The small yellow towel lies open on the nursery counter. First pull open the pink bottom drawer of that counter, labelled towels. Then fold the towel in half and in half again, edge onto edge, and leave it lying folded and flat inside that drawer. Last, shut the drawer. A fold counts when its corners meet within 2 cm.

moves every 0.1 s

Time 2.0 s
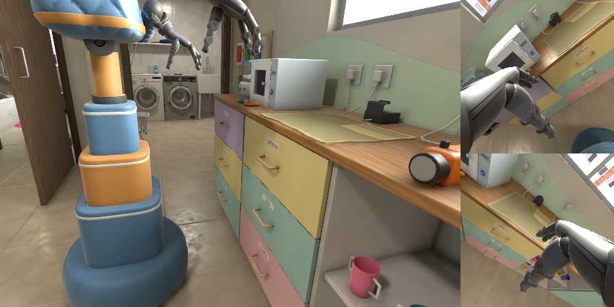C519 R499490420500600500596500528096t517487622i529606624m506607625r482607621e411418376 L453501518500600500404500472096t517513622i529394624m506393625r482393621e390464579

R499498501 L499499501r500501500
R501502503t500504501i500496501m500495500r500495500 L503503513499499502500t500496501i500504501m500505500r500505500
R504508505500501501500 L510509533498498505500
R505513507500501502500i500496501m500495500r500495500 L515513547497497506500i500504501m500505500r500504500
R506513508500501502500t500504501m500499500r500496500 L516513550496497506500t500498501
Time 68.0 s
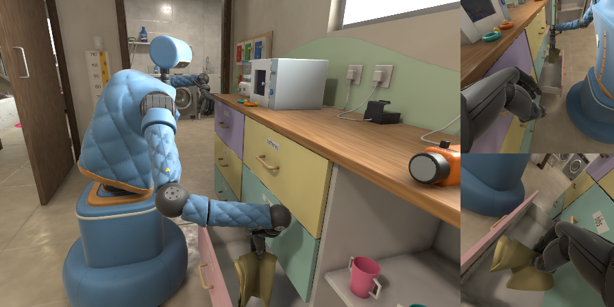C519 R525650425501600495472505596003t515531624i524550625m506551626r487548621e461587401 L460563616466590474426492567028t517475624i525431625m506431624r486432621e385530660

R499541505
R497536511
R495532517
R493529521
R492527524499500498500
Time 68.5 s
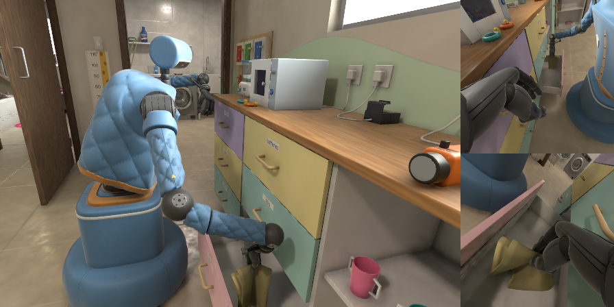C519 R523672433502600496472505596003t515531624i524550625m506551626r487548621e463595410 L460563616466590474426492567028t517475624i525431625m506431624r486432621e385530660

R492525527498500497500
R491525529497500498500
R491525529496500498500
R491525529497500497500
R491525529497500497500
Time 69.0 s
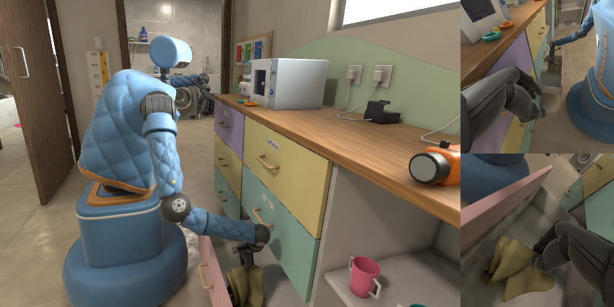C519 R519686449506599490472511595003t515531624i524550625m506551626r487548621e459603418 L460563616466590474426492567028t517475624i525431625m506431624r486432621e386530660

R491525529497500497500
R491525530497499497500
R491525529496499498500
R492523529496500498500
R492520529497500497500
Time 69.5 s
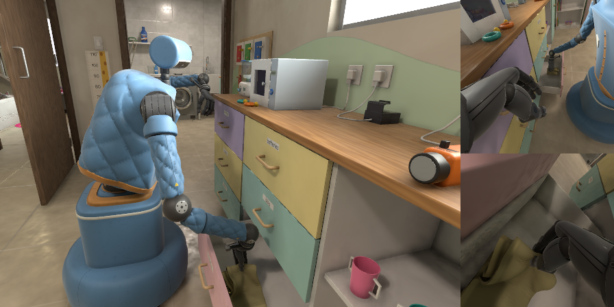C519 R514700465510598483473519594003t515531624i524550625m506551626r487548621e458609429 L460563616466590474426492567028t517475624i525431625m506431624r486432621e386530660

R491518529498500497500
R491517528498500498500
R491516528497499498500
R492516528497499498500
R492515528498500498500
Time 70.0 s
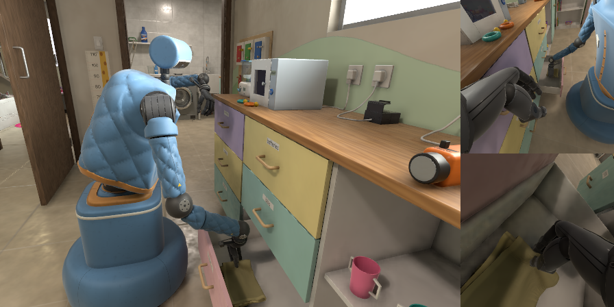C519 R510709478514597479473524593003t515531624i524550625m506551626r487548621e457613440 L460563616466590474426492567028t517475624i525431625m506431624r486432621e385530660

R492514526498500498500t507540482
R495508516t505530489i499488494m500494495r499506501
R498501505t503507498i501509501m500512500r499513501
Rt502491500i502520501m500519499r498523501
Rt502487500i502520500m500516499r498517500
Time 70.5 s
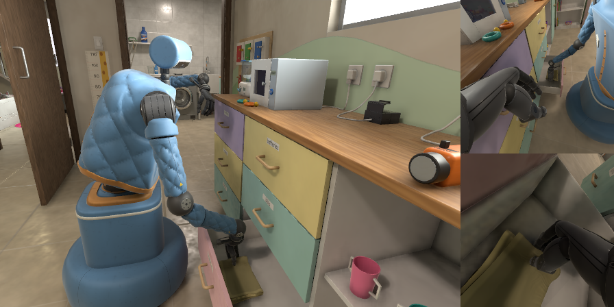C519 R508714486516596477473526593019t516529624i525563626m506565626r486565622e457615446 L460563616466590473426492567028t517475624i525431625m506431624r486432621e386530660

Rt501485500i502519498m500514498r499509499
Rt500493500i501509499m500506499r499506499
Rt500499500i500502500
Ri500498500
hold
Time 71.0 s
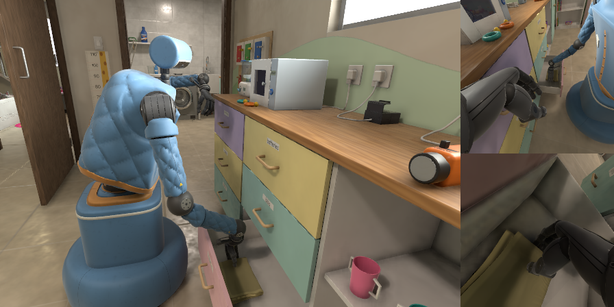C519 R508714486516596477473526593038t517519624i526574625m506574624r485574621e457615446 L460563616466590473426492567028t517475624i525431625m506431624r486432621e385530660

R500496500
R499480502
R498462504500501500500t500503500i500498500m500498500r500497500
R498454502502503501500t500505500i500496500m500496500r500495500
R498454499505506503500t500505500m500496500e487497481
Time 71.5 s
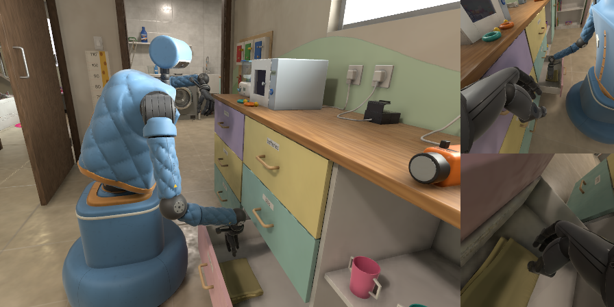C519 R507698487514597479476524594031t517523624i526571624m506571624r485570621e453614439 L460563616466590473426492567028t517475624i525431625m506431624r486432621e385530660

R499455495507510504500t500504500i500496500m500496500r500495500e486496482
R499455491508512505500t500504500i500496500m500496500r500495500e487495481
R499454490509512505500t500504500i500496500m500496500r500495500
R499455490509512504500t500504500i500496500m500496500r500495500
R499455490510513503500t500504500i500496500m500496500r500495500
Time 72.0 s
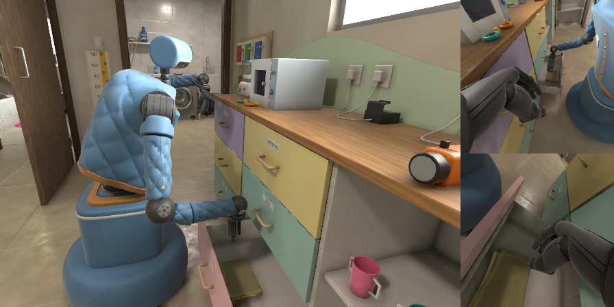C519 R506674483504600493496508600019t517529624i525565624m506565624r486563621e445611427 L460563616466590473426492567028t517475624i525431625m506431624r486432621e386530660

R499458491509512503500t500504500i500496500m500496500r500495500
R500474494506507502500t500504500i500496500m500496500r500495500
R500490498t500504500i500496500m500496500r500495500
Rt500505500i500496500m500495500r500495500
Rt500505500i500495500m500495500r500495500
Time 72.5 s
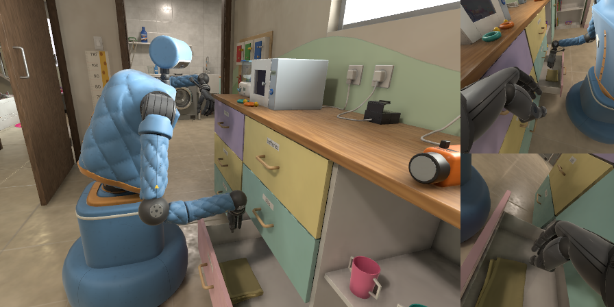C519 R506665481501600500504500600008t517534624i525560625m506560624r487556621e441609423 L460564616466590473426492567028t517475624i525431625m506431624r486432621e386531660

Rt500505500i500495500m500495500r500495500
Rt500505500i500495500m500495500
R500500499t500505500i500495500m500495500
Rt500504498i500497499m500499499
Rt501516494i499491496m500496498
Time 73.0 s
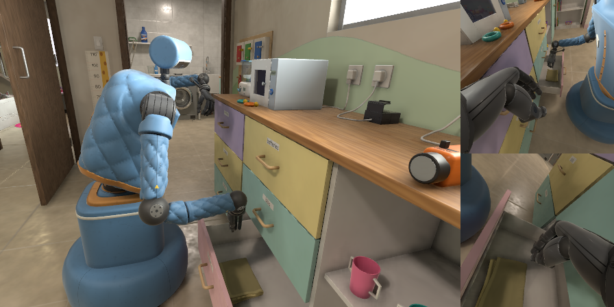C519 R506665481501600500504500600000t517541623i524553625m506553624r487551621e441609423 L460563616466590473426492567028t517475624i525431625m506431624r486432621e386530660

Rt503528487i499484493m500492496
Rt503521491i499487495m500494498
Rt502511496i499492497m500497499
R490497492502504500500t501501499i500497499m500499500
R473495480506510499500t501499500i500499500m500500501e459491489
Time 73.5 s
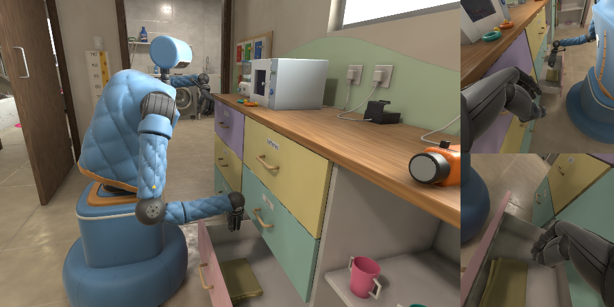C519 R503665479501600502509498600000t516543623i524553625m506552624r487551621e439608422 L460564616466590473426492567028t517475624i525431625m506431624r486432621e386530660

R460493472509514499500e439484486
R456493470510515498500t500501499e434478489
R457494470510515497500i500498499m500500499e436475495
R458496470509515497500e439473502
R461503471508516497500e447476511
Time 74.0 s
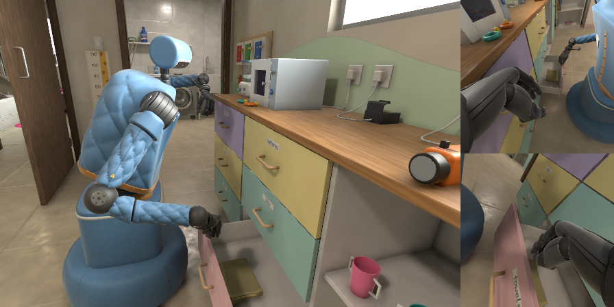C519 R483662464507598517533481593000t516542622i524553625m506552624r487551621e404596417 L460564616466590473426492567028t517475624i525431625m506431624r486432621e386531660

R466514473507516497500m500499500
R471527477507516497500
R475538480506516497500e484503525
R488536487506514497500t501503500e499507512
R509524495505509496500e513511500
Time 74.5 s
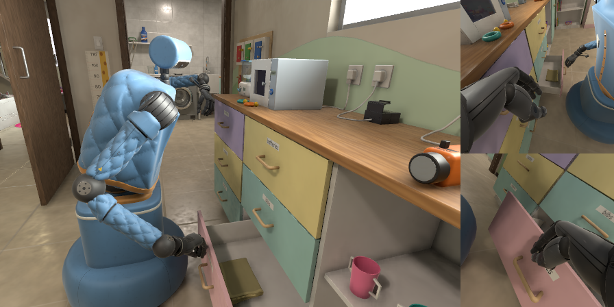C519 R470678453521594527558466574000t516542623i524553625m506551624r487551621e391593427 L460564616466590473426492567028t517475624i525431625m506431624r486432621e386531660

R526513502505505496500e522516498
R537504508505502495500e526521503
R544500512505501495500e530524508
R547499513505500496500i500498499e533523507
R547498512505500496500
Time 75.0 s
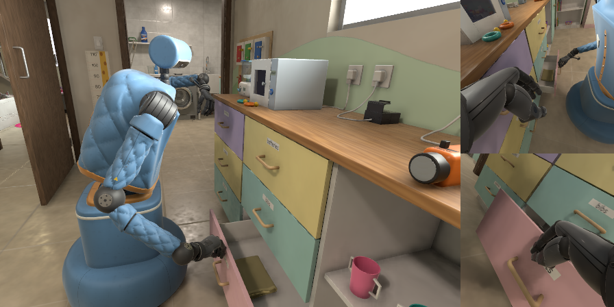C519 R491680459529589535557454569000t516542623i524553625m506552624r487550621e404603430 L460564616466590473426492567028t517475624i525431625m506431624r486432621e386531660

R547498512505500495500
R546498512506500495500
R546498512506500496500
R547497512505500496500
R546497512505500495500
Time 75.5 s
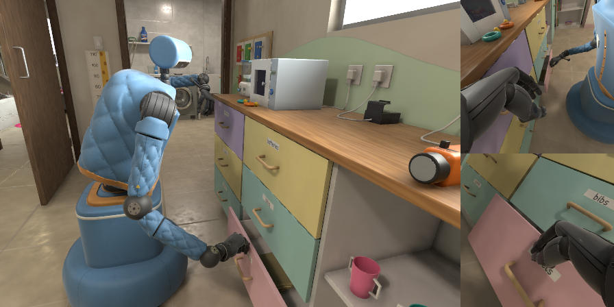C519 R516680466537582544553443563000t516542623i524554624m506552624r487549620e424612435 L460563616466590473426492567028t517475624i525431625m506431624r486432621e386531660

R540497511504500496500
R529497508502500498500
R520498505
R516498504
R512498503
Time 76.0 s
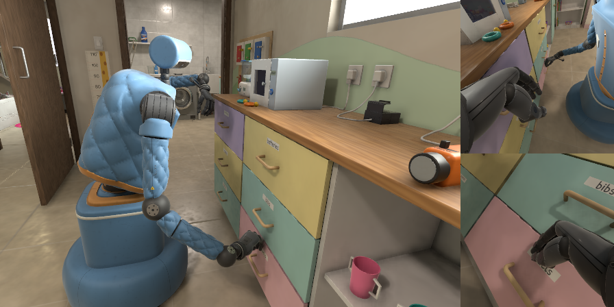C519 R529680469539580546551439561000t516542623i524554624m506552624r487550621e438615439 L460563616466590474426492567028t517475624i525431625m506431624r486432621e386530660

R504499501500500500500
R500499500
Rt501503499i500497499
hold
R490493497499500501500t501500500i500499500m500502500r500503500
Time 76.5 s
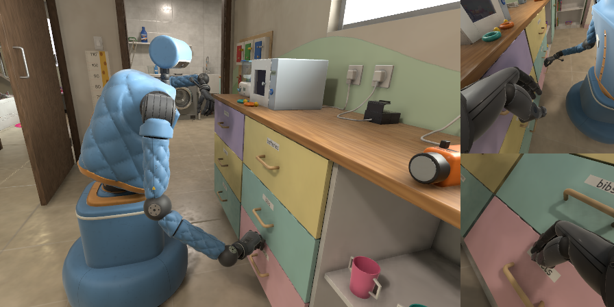C519 R530679470539580546551440561000t517542623i524553624m506552624r487551621e439615439 L460563616466590474426492567028t517475624i525431625m506431624r486432621e386530660

R474482493497500502500t500490501i501509501m500509500r499512501e466493483
R463474490496500503500t500479501i502520501m500522502r499517501
R460471490496500504500t500477500i502522500m500517500r498519500
R460472489496500504500t500483500m500514500r499512499
R459472489496500504500i501506499m500507499r499509499
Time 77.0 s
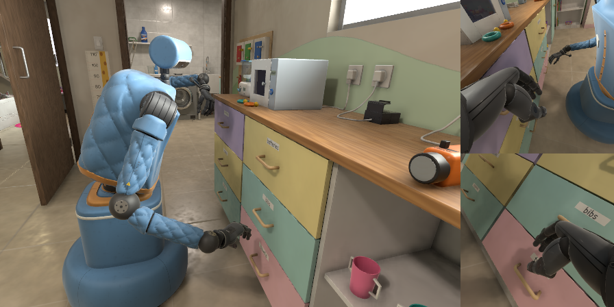C519 R510666464533586539555449566039t517519624i526576625m506573625r485572621e416607428 L460563616466590473426492567028t517475624i525431625m506431624r486432621e386530660

R469478492497500503500m500505500
R486489497
R497498499
hold
R500499500
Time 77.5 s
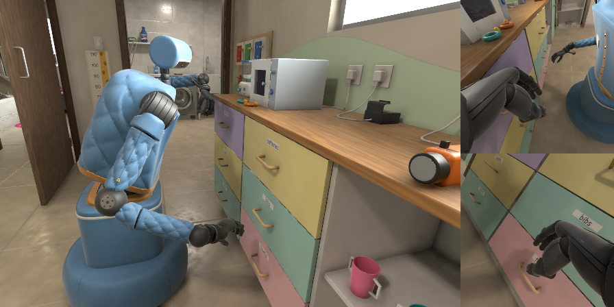C519 R504662462532587537556451567043t517517624i526576625m506576625r485576621e408602424 L460564616466590473426492567028t517475624i525431625m506431624r486432621e386531660

hold
hold
hold
hold
hold
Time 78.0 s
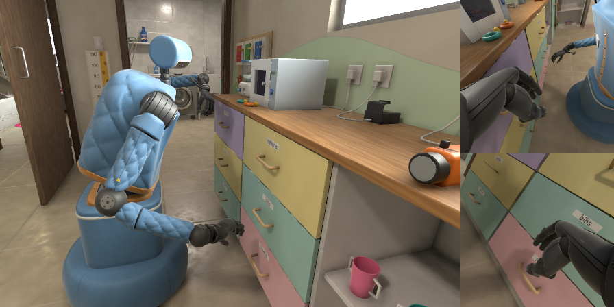C519 R504662462532587537556451567043t517517624i526576625m506576625r485576621e408602424 L460563616466590474426492567028t517475624i525431625m506431624r486432621e386531660

hold
hold
hold
hold
hold
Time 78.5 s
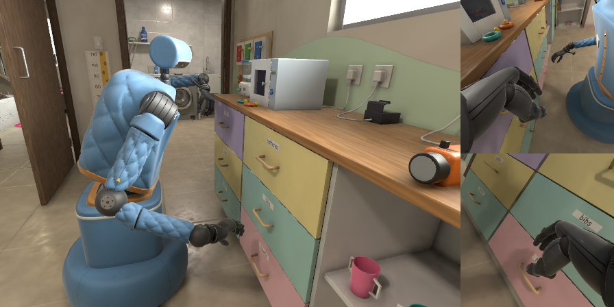C519 R504662462532587537556451567043t517517624i526576625m506576625r485576621e408602424 L460563616466590474426492567028t517475624i525431625m506431624r486432621e386531660

hold
hold
hold
hold
hold
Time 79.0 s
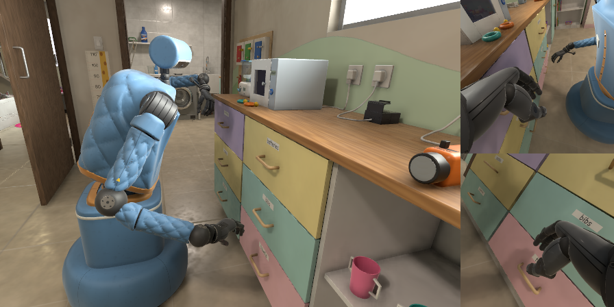C519 R504662462532587537556451567043t517517624i526576625m506576625r485576621e408602424 L460563616466590474426492567028t517475624i525431625m506431624r486432621e386531660

done
